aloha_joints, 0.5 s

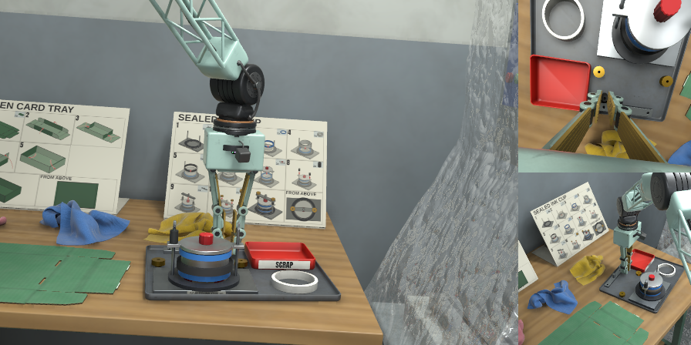R joints 36 59 70 0 50 -44, 818 -570 39, 0 0 -100, -15 99 0, 15. Torso joints 143. Camera -554 -596 451, 98 -2 -18, -1 -100 7
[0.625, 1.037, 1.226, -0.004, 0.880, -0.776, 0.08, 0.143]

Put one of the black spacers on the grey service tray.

[0.625, 1.038, 1.227, -0.005, 0.878, -0.776, 0.15, 0.143]
